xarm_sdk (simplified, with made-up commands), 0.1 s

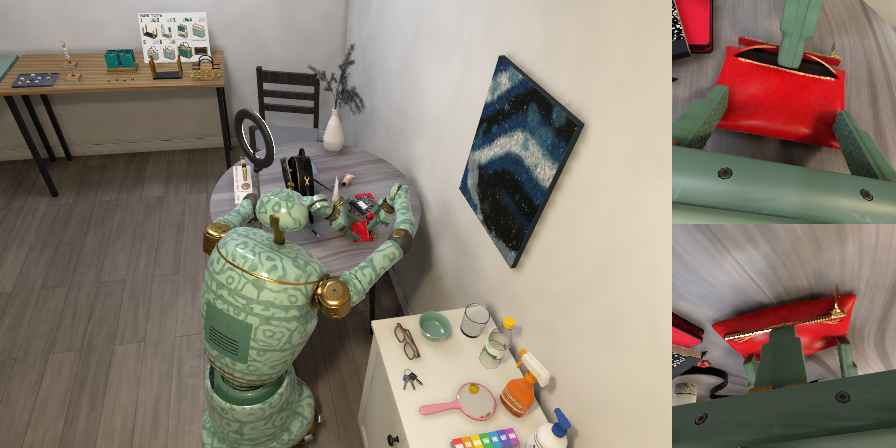R 689 -124 27, -26 41 -88, -84 -55 -1, 0. L 654 -76 20, 43 -64 -64, -84 -54 -2, 96. Base. Camera -612 -642 1306, 65 34 -68, 51 -86 5
right.set_servo_cartesian([688.8, -124.4, 27.2, -179.6, 28.9, -56.8])
right.set_gripper_position(0)
left.set_servo_cartesian([653.6, -76.0, 20.2, -178.5, -50.5, -58.4])
left.set_gripper_position(739)
base.move(0.0, 0.0, 0.0)

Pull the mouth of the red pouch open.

right.set_servo_cartesian([694.3, -131.7, 25.7, -179.7, 35.4, -57.3])
right.set_gripper_position(1)
left.set_servo_cartesian([653.3, -75.0, 12.3, -178.8, -49.2, -58.1])
left.set_gripper_position(747)
base.move(0.1, -0.1, 0.0)
